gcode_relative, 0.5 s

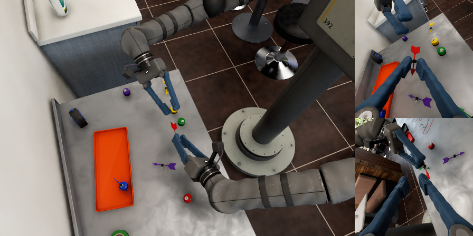R 672 -63 187, -10 89 -44, 70 -25 -67, 22. L 689 33 140, 7 -91 -41, -73 24 -64, 10. Camera 828 273 884, -21 -38 -90, -89 45 1

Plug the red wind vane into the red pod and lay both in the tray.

T1 G91 G1 X-2.0 Y32.3 Z-15.0
T2 G91 G1 X-6.4 Y31.0 Z14.5 A0.9 B-6.1 C-6.6 S7.7
